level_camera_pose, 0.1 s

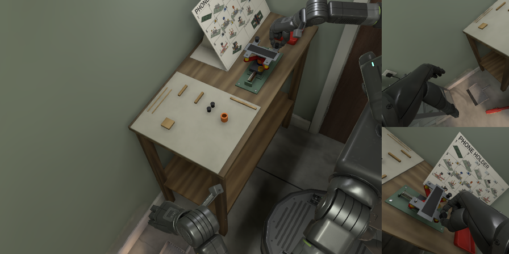R 237 980 1000, -5 100 3, -84 -6 55, 1, tips 11 34 124, 20 56 127, 7 43 69, -10 41 61, -21 40 55. L -138 939 296, 0 100 0, 82 0 -57, 96, tips 15 12 123, 21 -106 124, 4 -106 125, -13 -107 122, -28 -104 102. Base. Camera 1926, -9 84 54, 99 10 0
R559745500495600503416494555001t500500500i500500500m500500500r500500500l500500500 L466735324500600500582500443096t500500500i500500500m500500500r500500500l500500500 B500500500

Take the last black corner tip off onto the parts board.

R560740500495600504416494555000t509518493i500478490m500500497r500500497l500500498
